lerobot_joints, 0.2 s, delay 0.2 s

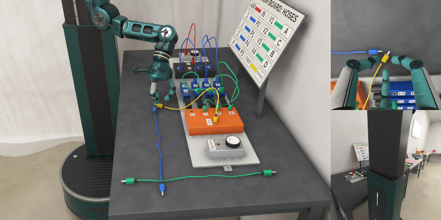R joints -66 15 73 -40 -93 -82, 297 311 43, 0 0 -100, -85 53 0, 33, tips 0 -25 152, 21 12 152, -21 12 152. Torso joints 826. Base. Camera 1323 269 647, -84 5 -54, 6 100 0
{"j1.pos": -65.9, "j2.pos": 14.9, "j3.pos": 72.7, "j4.pos": -39.8, "j5.pos": -93.0, "j6.pos": -82.4, "grip.pos": 22, "thumb_x.pos": 0.0, "thumb_y.pos": -25.1, "thumb_z.pos": 152.2, "index_x.pos": 21.1, "index_y.pos": 12.2, "index_z.pos": 152.5, "middle_x.pos": -21.3, "middle_y.pos": 12.3, "middle_z.pos": 152.1, "t1.pos": 825.7, "forward.pos": 0.0, "left.pos": 0.0, "turn_left.pos": 0.0}

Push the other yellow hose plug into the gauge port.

{"j1.pos": -66.0, "j2.pos": 16.3, "j3.pos": 64.6, "j4.pos": -39.8, "j5.pos": -87.9, "j6.pos": -78.2, "grip.pos": 15, "thumb_x.pos": 0.0, "thumb_y.pos": -17.0, "thumb_z.pos": 152.2, "index_x.pos": 14.1, "index_y.pos": 8.2, "index_z.pos": 152.5, "middle_x.pos": -14.3, "middle_y.pos": 8.3, "middle_z.pos": 152.1, "t1.pos": 825.7, "forward.pos": 0.0, "left.pos": 0.0, "turn_left.pos": 0.0}
